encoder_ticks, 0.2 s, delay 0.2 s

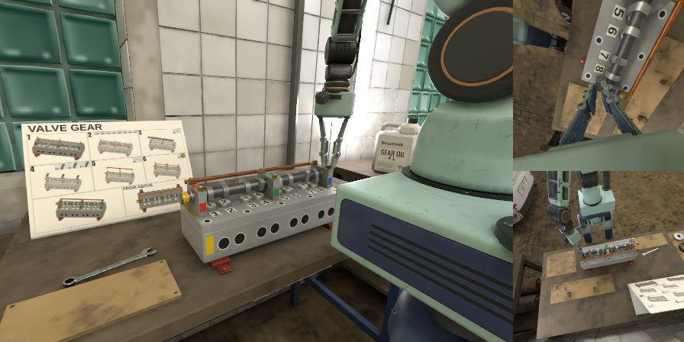R joints 0 23 -27 122 16 39 -162, 397 -158 1000, 0 0 -100, 83 56 0, 12. Torso joints 438. Base. Camera -89 393 1159, 81 -52 -27, -53 -85 2
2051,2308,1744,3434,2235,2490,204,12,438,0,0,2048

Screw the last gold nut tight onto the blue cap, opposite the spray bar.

1987,2320,1668,3436,2286,2498,508,8,439,0,0,2048
